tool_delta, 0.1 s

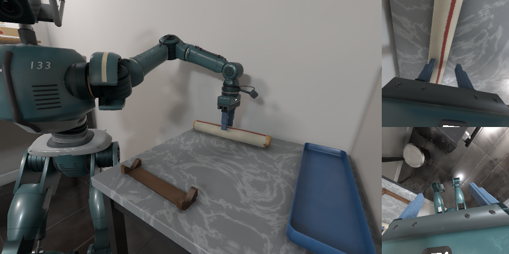R -444 6 193, 0 100 0, -98 0 -20, 110. L 154 233 695, 0 100 0, -56 0 -83, 49. Base. Camera 294, 1 33 94, 100 -3 0

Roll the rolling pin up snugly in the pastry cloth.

R500500500 L500476507500500500500
